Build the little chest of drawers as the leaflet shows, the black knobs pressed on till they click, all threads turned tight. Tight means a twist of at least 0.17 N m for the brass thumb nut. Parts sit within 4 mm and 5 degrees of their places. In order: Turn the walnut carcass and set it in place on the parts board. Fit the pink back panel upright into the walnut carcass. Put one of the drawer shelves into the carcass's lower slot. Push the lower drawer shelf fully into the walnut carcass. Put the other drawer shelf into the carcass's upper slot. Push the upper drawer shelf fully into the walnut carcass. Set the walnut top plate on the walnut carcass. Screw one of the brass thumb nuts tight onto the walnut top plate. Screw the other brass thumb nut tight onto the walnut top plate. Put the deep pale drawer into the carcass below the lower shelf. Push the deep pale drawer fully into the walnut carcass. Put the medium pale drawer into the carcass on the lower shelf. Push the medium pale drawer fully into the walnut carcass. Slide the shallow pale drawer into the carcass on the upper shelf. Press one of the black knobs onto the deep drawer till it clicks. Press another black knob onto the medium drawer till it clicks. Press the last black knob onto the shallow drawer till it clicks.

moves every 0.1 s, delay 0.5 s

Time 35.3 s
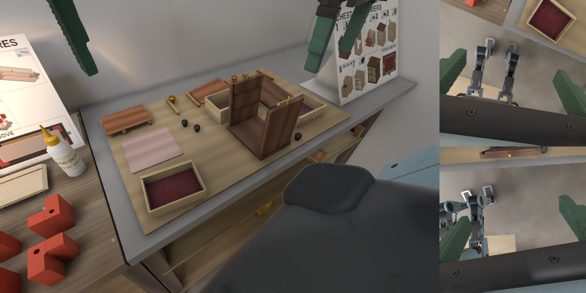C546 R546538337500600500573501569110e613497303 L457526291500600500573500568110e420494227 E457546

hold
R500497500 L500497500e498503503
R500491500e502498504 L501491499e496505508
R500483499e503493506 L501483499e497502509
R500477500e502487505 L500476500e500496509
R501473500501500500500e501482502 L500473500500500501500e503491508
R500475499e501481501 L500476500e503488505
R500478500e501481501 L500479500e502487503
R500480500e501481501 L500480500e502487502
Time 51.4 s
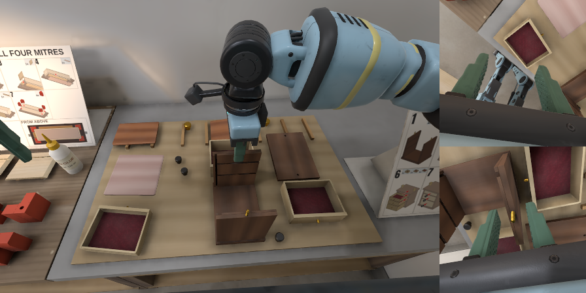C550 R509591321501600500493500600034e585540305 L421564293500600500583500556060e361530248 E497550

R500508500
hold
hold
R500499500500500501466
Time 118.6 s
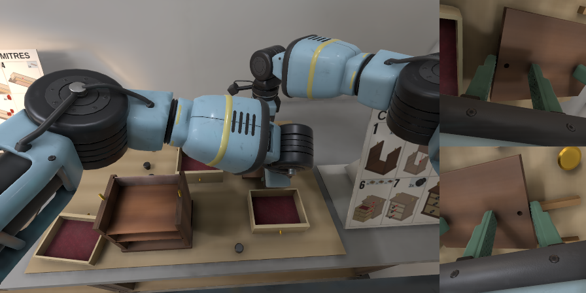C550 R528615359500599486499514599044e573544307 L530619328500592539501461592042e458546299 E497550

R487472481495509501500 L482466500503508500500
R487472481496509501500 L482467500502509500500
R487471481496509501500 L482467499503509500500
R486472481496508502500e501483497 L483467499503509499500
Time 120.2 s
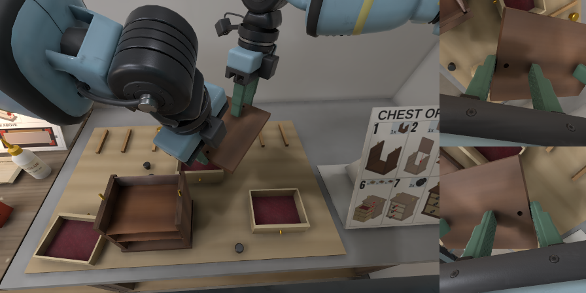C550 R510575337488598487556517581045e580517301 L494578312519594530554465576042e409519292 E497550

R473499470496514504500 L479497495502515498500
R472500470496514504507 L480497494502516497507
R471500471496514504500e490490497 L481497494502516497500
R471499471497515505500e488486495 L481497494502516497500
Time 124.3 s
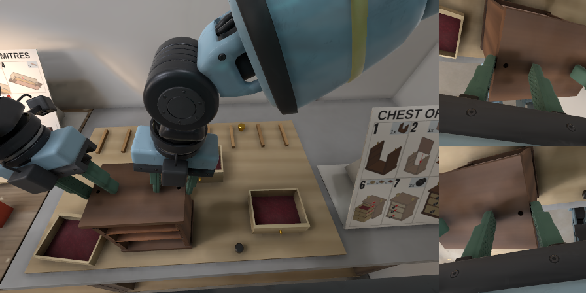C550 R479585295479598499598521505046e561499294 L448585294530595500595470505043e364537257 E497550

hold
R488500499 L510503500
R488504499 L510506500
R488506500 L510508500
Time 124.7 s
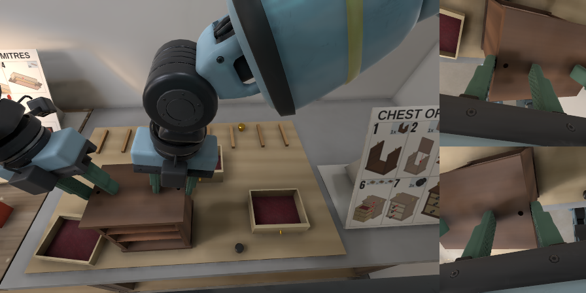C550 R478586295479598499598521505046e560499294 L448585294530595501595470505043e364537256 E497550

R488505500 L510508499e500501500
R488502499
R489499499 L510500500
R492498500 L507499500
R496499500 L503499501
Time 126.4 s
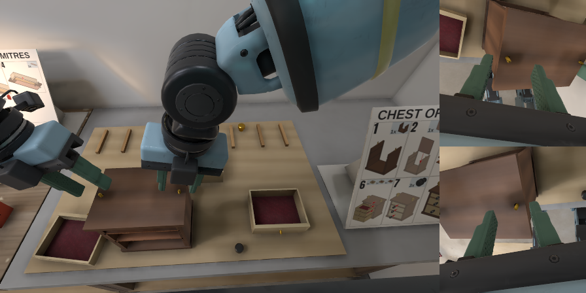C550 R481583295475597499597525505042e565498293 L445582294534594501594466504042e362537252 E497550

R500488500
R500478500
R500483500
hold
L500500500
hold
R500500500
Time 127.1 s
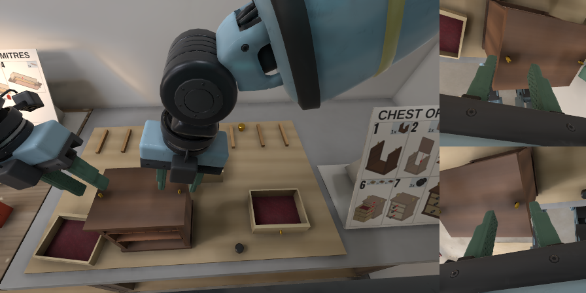C550 R481581295475597499597525505042e566498293 L445583294534594501594466504040e362537252 E497550

B500504500
B500511500
B500518500
B500524500
B500529501
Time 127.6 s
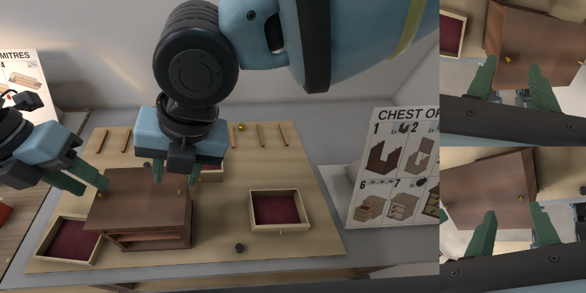C550 R481577295475597499597525505042e567496292 L445582294534594501594466504040e362537252 E497550

B500532501
B500533500
B500532500
B500529500
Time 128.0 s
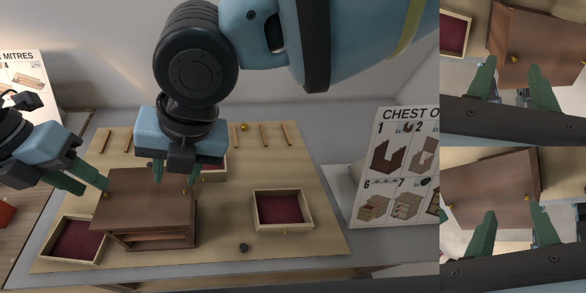C550 R481577295475597499597525505042e567496292 L445582294534594501594466504040e361537252 E497550

B500524500
B500518500
B500512501
hold
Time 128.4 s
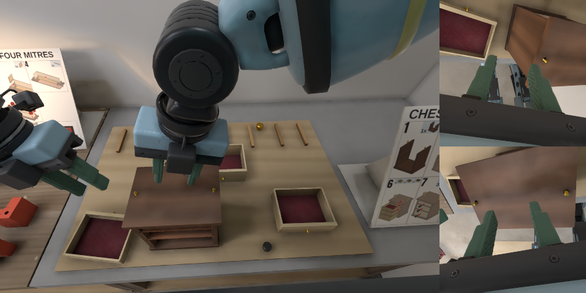C550 R481577295475597499597525505042e567497292 L445582294534594501594466504040e362537252 E497550

hold
hold
hold
L499500500
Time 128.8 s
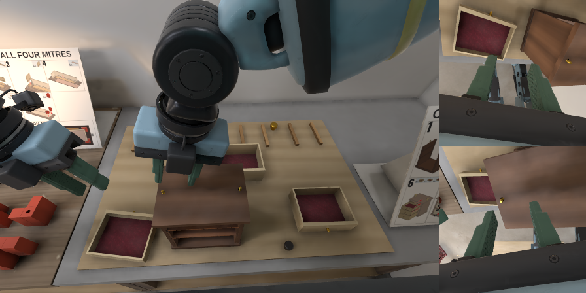C550 R481577295475597499597525505042e568496292 L445583294534594501594466504040e362537252 E497550

hold
hold
hold
R506503506501495500503
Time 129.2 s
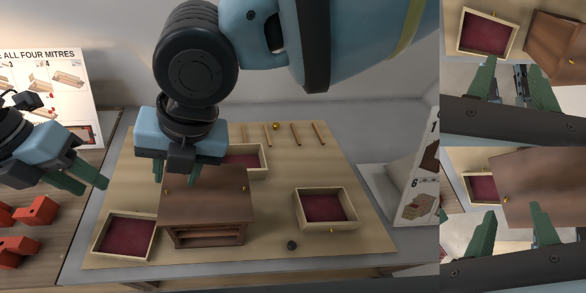C550 R481577295475597499597525505042e567496292 L445582294534594501594466504040e362537252 E497550

R512506515501490499500
R522510526502483498500
R529513534503476498500
R533515537504473498500e526526510
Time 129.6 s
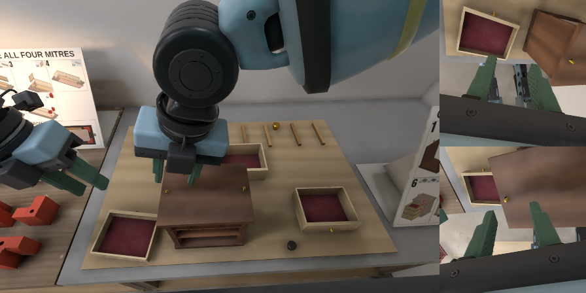C550 R481577295475597499597525505042e567496292 L445582294534594501594466504040e362537252 E497550

R533515538504473498500e522525508
R533515538504473498500e519525507
R533516539504473497500e516522505
R534515539504473497500e512519504
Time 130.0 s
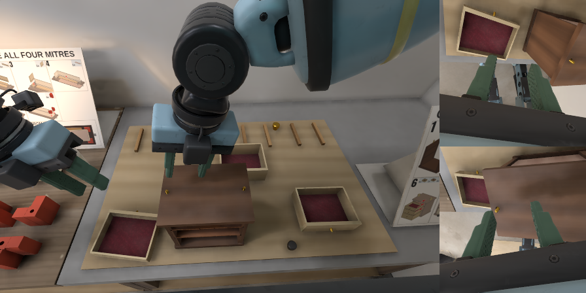C550 R486579301477597497595524520045e572502295 L445582294534594501594466504040e362537252 E497550

R534515538504472498500
R533514538504472498500
R533516539504473497500
R533514540504473497500
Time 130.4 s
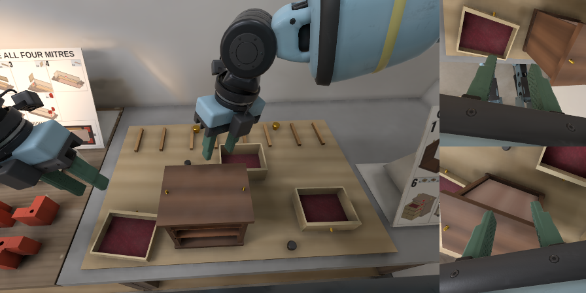C550 R500586318481598493579520558045e583514299 L445582294534594501594466504040e362537252 E497550

R533515539504472498500e498513504
R533515538504472498500e495513505
R533514539504472497500
R533513540504473498500
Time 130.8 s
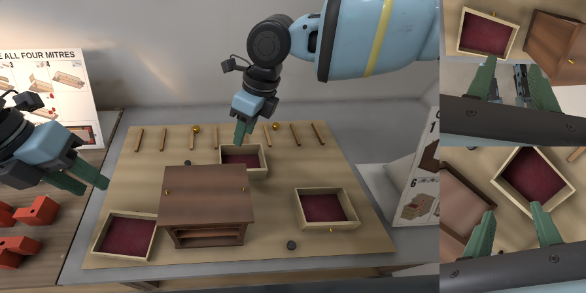C550 R514592335487599491549514586045e587523301 L445583295534594501594466504040e362537253 E497550

R533515539504472498500
R532514539504472498500
R530516537504474497500
R522525528504479498500
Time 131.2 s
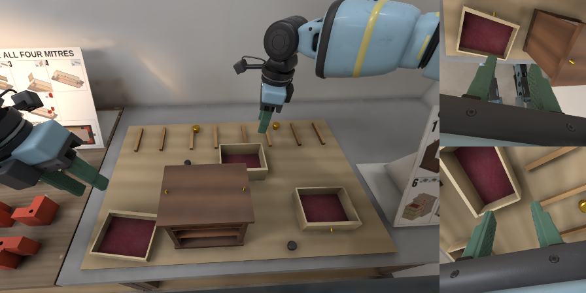C550 R529598352493599492511508599045e587530303 L445582294534594501594466504040e362537252 E497550

R513533517503484499500
R506531509502490499500
R500523503502495499500e493510501
R498512501
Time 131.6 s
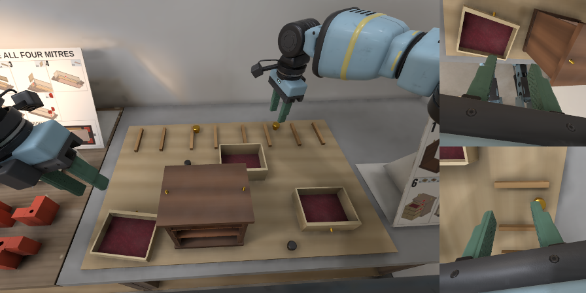C550 R543605369498600495470504595045e582539305 L445582294534594501594466504040e362537252 E497550

R499504500501499500500
hold
hold
R498494501500512500500
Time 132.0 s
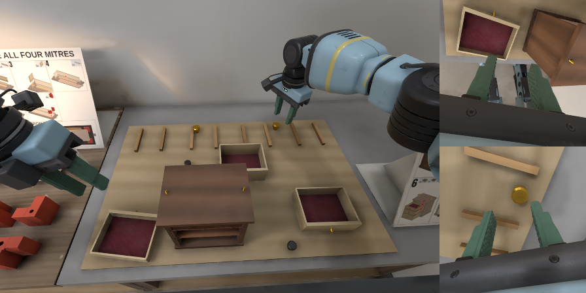C550 R550617378500600499447501585045e575549306 L445582294534594501594466504040e362537252 E497550

R496490502500524500500
R495488503500528500500
R495490503501527499500
R496500502501521499500
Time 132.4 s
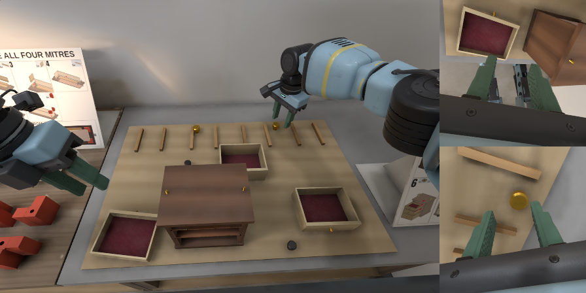C550 R550620378501600500446500584045e575550307 L445583294534594501594466504040e362537252 E497550

R497511501500515500500
R499511500
R499504500500502500500
R500500500
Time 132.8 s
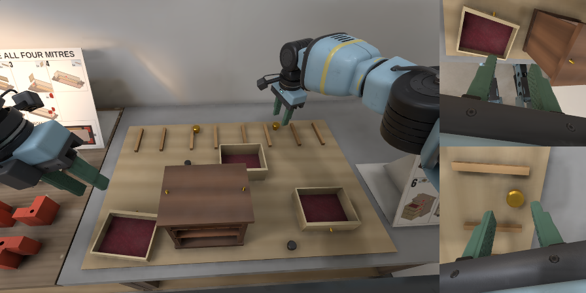C550 R549617379501600500471500596045e573549307 L445583294534594501594466504040e362537252 E497550

hold
hold
R500504500
R500509500
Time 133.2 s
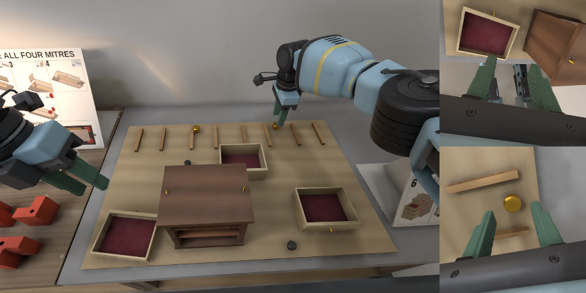C550 R547619379501600500495500600045e570550307 L445583294534594501594466504040e362537252 E497550

R499514499
R500517499501500501500
R500517500
R501513500
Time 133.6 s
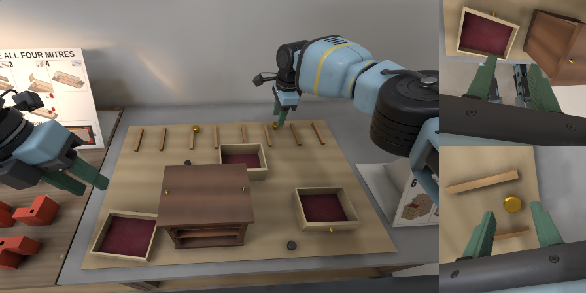C550 R547619380501600500495500600045e570551307 L445583294534594501594466504040e362537252 E497550

R499507500
hold
hold
R501499500500500500477
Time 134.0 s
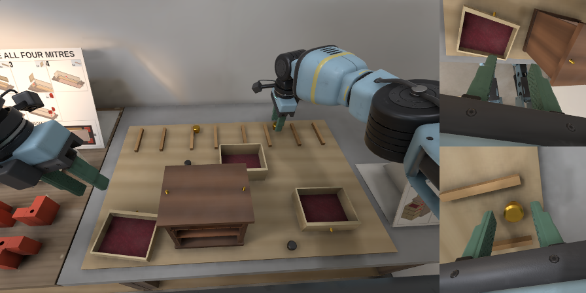C550 R547626379501600500495500600045e570554307 L445583294534594501594466504040e362537252 E497550

hold
R500500500
hold
hold
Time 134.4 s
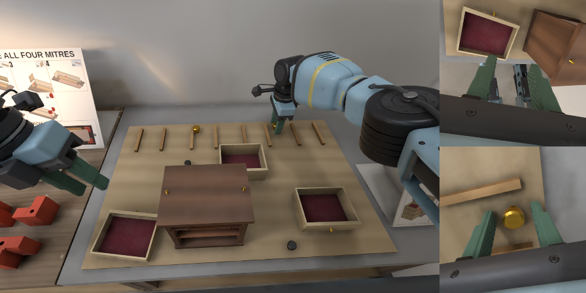C550 R547628379500600501495499600045e568556307 L445583294534594501594466504040e362537252 E497550

hold
R500500500500500500497
R500499500 L501500500500500500460
R500491500500499500500 L508500502500500498500
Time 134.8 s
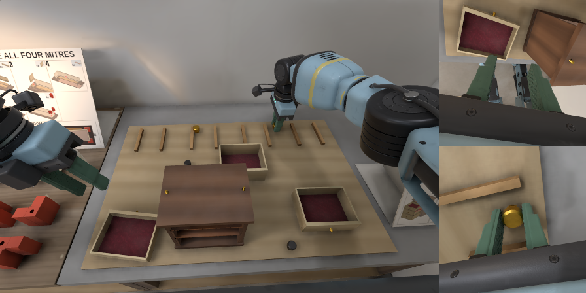C550 R547628379500600501495499600024e569556307 L445583294534594501594466504040e362537252 E497550

R499481500500497500500e506484501 L516499504500500494500
R497469496500494500500e514473502 L528498506501500490500
R495463490499490500500 L538498508501500488500
R491467479499485500500 L541498509501500487500
R486476470500481500500 L539497509501500487500
R482480463499478500500 L539497509501500487500e510506518
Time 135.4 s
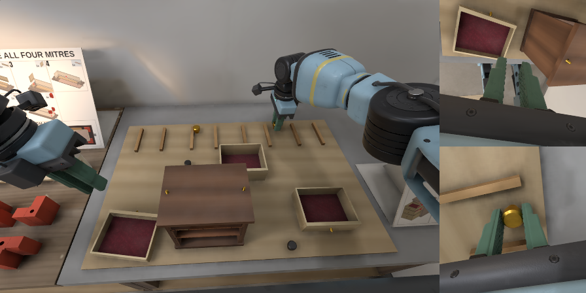C550 R547625379501600501494499600024e569555307 L448582295536593501593464504010e362537253 E497550

R480480458499475500500 L541497509501500486500e512505519
R479480456499474500500 L532501507501500489500
R479479456499473501500 L517506504501500494500
R479479456499473501500e512483493 L506507501500499497500
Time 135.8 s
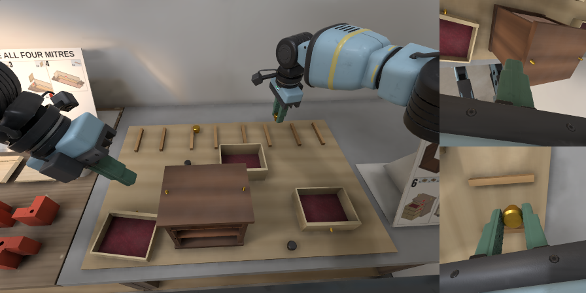C550 R544611372501600501475500597024e578543306 L463582298552585502585448503000e366539260 E497550

R478479455499473500500e507482494
R478479455499474500500e504485496
R479480456499474500500e502488496
R479479456499474500500e498486497
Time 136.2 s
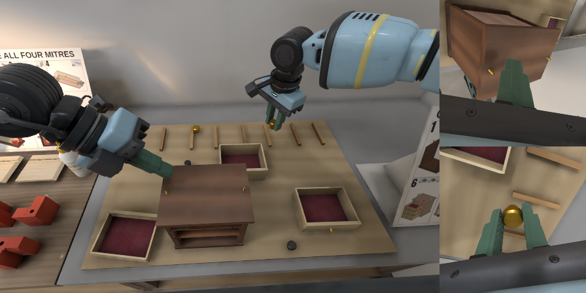C550 R536603354501600501442500581024e590534302 L478581301566575502575434503000e371541269 E497550

R479479456499474500500e496488498
R478478456499473500500e494486498
R478480456499473500500e491486499
R478479456499474500500
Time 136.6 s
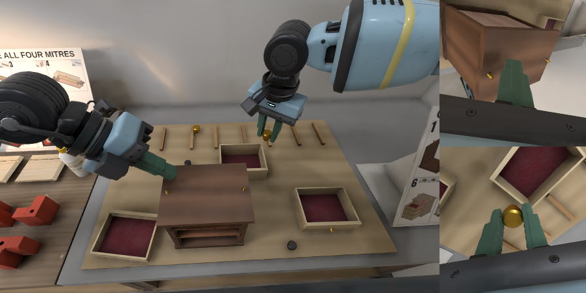C550 R527594334501600501414500552024e595526299 L479583302567574503574433503000e372543269 E497550

R479480456499474500500
R484487465499480500500
R491498480499489500500
R496504492499495500500
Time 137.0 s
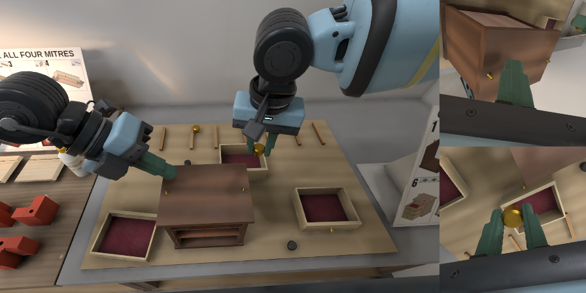C550 R519584315501600501401501514024e593520298 L479582301567574503574433503000e372543269 E497550

hold
hold
L500500500
hold
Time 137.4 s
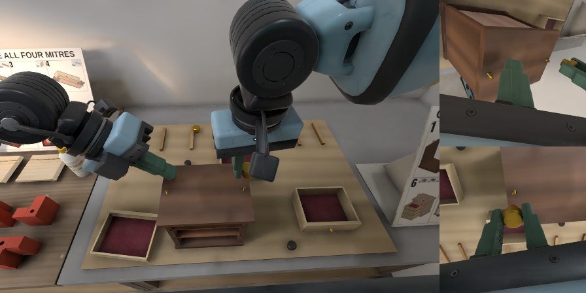C550 R511578299502600501402502481024e588516298 L479583302567574503574433503000e372543269 E497550

R500503499499500501500 L500503500
R500508498e503504501 L500508500
R501511498499500501500e503505501 L500511501500501500500
R501510499e502504501 L500511501
R500506499e502503501 L500508500
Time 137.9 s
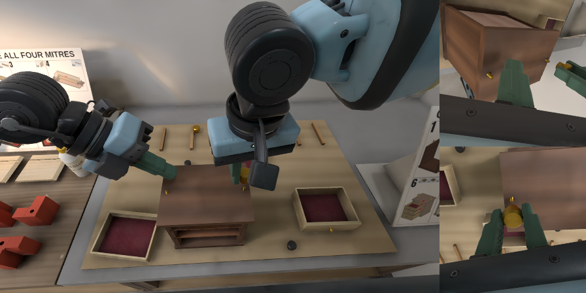C550 R511579297502600500402502478024e587516299 L479583302567574503574433503000e372543269 E497550

R500502500
R500501500
hold
hold
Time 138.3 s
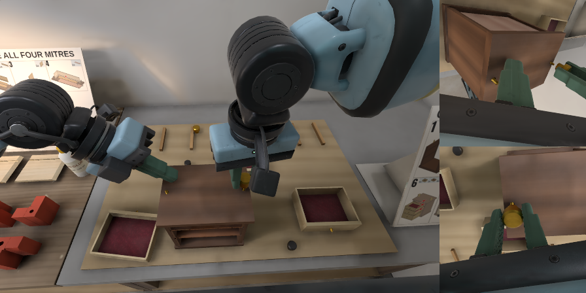C550 R511582297500600499402500478024e588517299 L479585302567574502574433503000e372544269 E497550

R500501500
R500502500
R500502500
R500502499
R500503500
R500503500
